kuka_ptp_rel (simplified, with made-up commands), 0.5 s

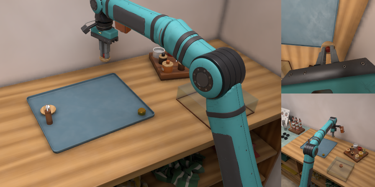R joints -32 23 68 0 88 78, 765 433 135, 0 1 -100, 73 68 0, 14. Base. Camera -353 460 748, 80 -13 -59, -13 -99 4

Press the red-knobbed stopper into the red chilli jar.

PTP_REL {A1 8.44, A2 0.23, A3 -0.31, A4 -0.02, A5 -0.05, A6 -2.55}
GRIP(0.0)
